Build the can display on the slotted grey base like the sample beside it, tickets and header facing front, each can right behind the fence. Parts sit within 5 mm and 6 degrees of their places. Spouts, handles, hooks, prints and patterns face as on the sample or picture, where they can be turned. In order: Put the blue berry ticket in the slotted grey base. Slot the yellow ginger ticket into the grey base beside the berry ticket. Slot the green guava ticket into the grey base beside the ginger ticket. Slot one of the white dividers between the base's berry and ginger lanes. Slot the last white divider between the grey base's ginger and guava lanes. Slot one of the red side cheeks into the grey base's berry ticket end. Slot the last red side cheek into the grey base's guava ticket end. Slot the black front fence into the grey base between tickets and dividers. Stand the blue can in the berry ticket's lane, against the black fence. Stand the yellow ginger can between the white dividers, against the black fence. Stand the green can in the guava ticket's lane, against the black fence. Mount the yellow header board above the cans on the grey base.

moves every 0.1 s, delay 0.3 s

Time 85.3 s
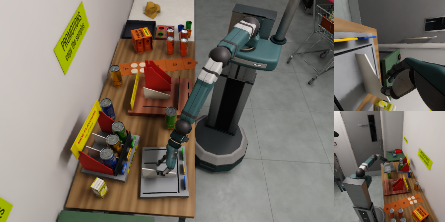C551 R487765379432573493513502401022t515529624i524566626m507565625e557671469

R491517529502503501500
R490519529
R490514527501503501500
R493509522
R495504516501502500500
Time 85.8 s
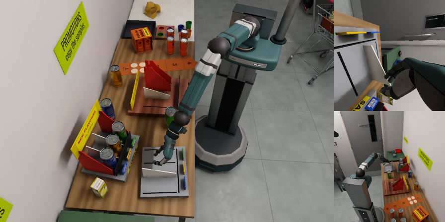C551 R483767393431572497509504401022t515528624i524566626m507565625e554665473

R497502508
hold
hold
hold
hold
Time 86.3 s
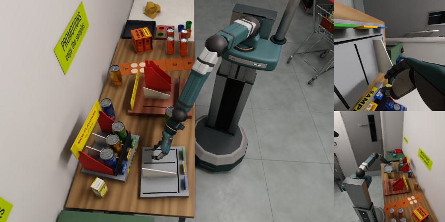C551 R481770399430572499507505400022t515528624i524566626m507565625e552664475

B493500504
B482500511
R501498502 B468499519
B456499526
R502498502 B445499531
B438498535
